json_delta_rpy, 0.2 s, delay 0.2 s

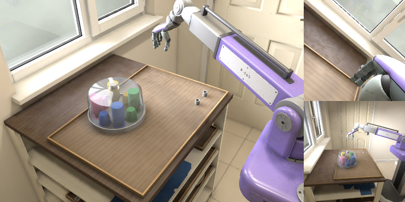R 721 -257 241, -1 -1 -100, 100 -4 -1, 43, tips 15 18 122, 21 76 123, 4 76 123, -13 76 120, -28 78 107. Base. Camera 37 760 856, 47 -64 -61, -82 -57 -3

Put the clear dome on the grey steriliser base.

{"done": true}
